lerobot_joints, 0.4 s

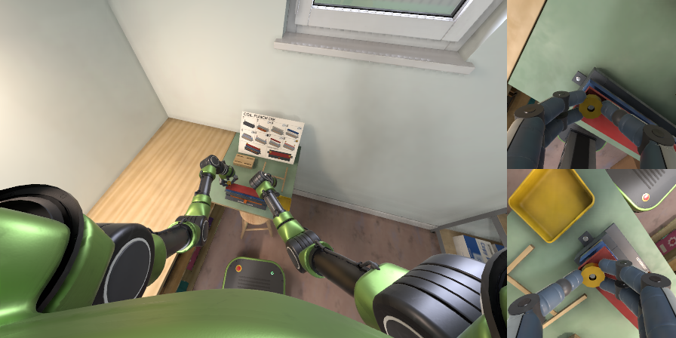R joints -32 15 67 -40 -75 -95, 531 -20 105, 0 1 -100, -71 71 1, 16, tips 0 -18 144, 12 17 146, -12 15 145. L joints 7 15 68 39 -75 96, 570 217 105, 0 2 -100, 35 -94 -2, 17, tips 0 19 145, 12 -15 146, -12 -16 146. Torso joints 824. Base. Head 7 57. Camera 106 9 1016, 54 7 -84, 12 -99 0
{"right_j1.pos": -31.9, "right_j2.pos": 15.3, "right_j3.pos": 66.9, "right_j4.pos": -39.7, "right_j5.pos": -75.3, "right_j6.pos": -94.8, "right_grip.pos": 13, "right_thumb_x.pos": 0.0, "right_thumb_y.pos": -17.6, "right_thumb_z.pos": 144.2, "right_index_x.pos": 11.5, "right_index_y.pos": 16.9, "right_index_z.pos": 145.9, "right_middle_x.pos": -11.5, "right_middle_y.pos": 15.0, "right_middle_z.pos": 145.1, "left_j1.pos": 7.2, "left_j2.pos": 14.5, "left_j3.pos": 68.0, "left_j4.pos": 39.3, "left_j5.pos": -75.4, "left_j6.pos": 95.5, "left_grip.pos": 13, "left_thumb_x.pos": 0.0, "left_thumb_y.pos": 18.5, "left_thumb_z.pos": 145.1, "left_index_x.pos": 11.5, "left_index_y.pos": -14.8, "left_index_z.pos": 145.8, "left_middle_x.pos": -11.5, "left_middle_y.pos": -15.7, "left_middle_z.pos": 145.5, "t1.pos": 824.0, "forward.pos": 0.0, "left.pos": 0.0, "turn_left.pos": 0.0, "pan.pos": 7.1, "tilt.pos": 57.1}

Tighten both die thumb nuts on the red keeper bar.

{"right_j1.pos": -29.9, "right_j2.pos": 30.0, "right_j3.pos": 44.1, "right_j4.pos": -26.9, "right_j5.pos": -103.9, "right_j6.pos": -42.1, "right_grip.pos": 1, "right_thumb_x.pos": 0.0, "right_thumb_y.pos": 4.9, "right_thumb_z.pos": 133.5, "right_index_x.pos": 11.5, "right_index_y.pos": 0.4, "right_index_z.pos": 138.9, "right_middle_x.pos": -11.5, "right_middle_y.pos": -1.1, "right_middle_z.pos": 139.1, "left_j1.pos": 5.3, "left_j2.pos": 28.4, "left_j3.pos": 46.9, "left_j4.pos": 27.4, "left_j5.pos": -104.5, "left_j6.pos": 43.8, "left_grip.pos": 2, "left_thumb_x.pos": 0.0, "left_thumb_y.pos": -0.7, "left_thumb_z.pos": 137.1, "left_index_x.pos": 11.5, "left_index_y.pos": -1.9, "left_index_z.pos": 140.8, "left_middle_x.pos": -11.5, "left_middle_y.pos": -5.0, "left_middle_z.pos": 141.7, "t1.pos": 824.0, "forward.pos": 0.0, "left.pos": 0.0, "turn_left.pos": 0.0, "pan.pos": 7.1, "tilt.pos": 57.1}
